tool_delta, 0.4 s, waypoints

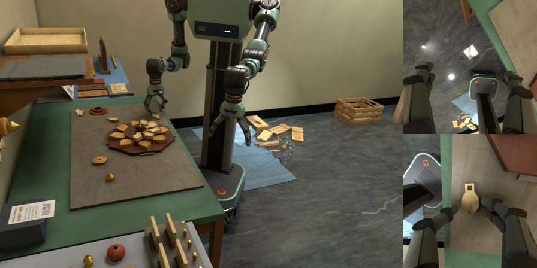R -202 668 1511, 0 100 0, -87 -1 -50, 40, tips 0 -29 145, 12 28 146, -12 28 146. L 136 559 1046, 0 100 0, -94 0 33, 126, tips 0 75 145, 12 -74 147, -12 -74 147. Base. Camera 720, 2 47 88, 100 -5 0

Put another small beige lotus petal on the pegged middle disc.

R500499511501499500506t500497500i500503500m500503500 L500500500500500500500 B500500500
